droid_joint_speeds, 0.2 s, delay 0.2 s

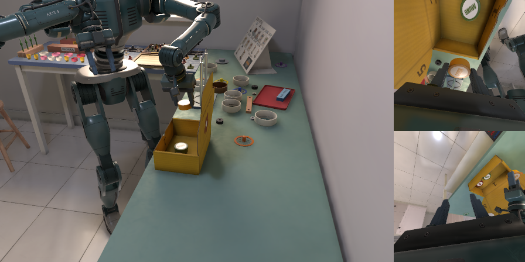R joints 87 48 -75 142 73 -101 90, 357 -151 1057, 44 0 -90, 0 100 0, 50. L joints 87 12 -102 76 -89 98 15, 466 88 914, -18 32 -93, -76 -64 -8, 50. Torso joints 424. Base. Camera 1352 -462 1415, -71 48 -51, 57 82 0

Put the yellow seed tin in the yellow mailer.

[0.00, 0.00, 0.00, 0.00, 0.00, 0.00, 0.00, 0.55, -0.37, -0.21, -0.17, -0.46, -0.24, -0.36, -0.28, 0.57, 0.000, 0.000, 0.000, 0.00]
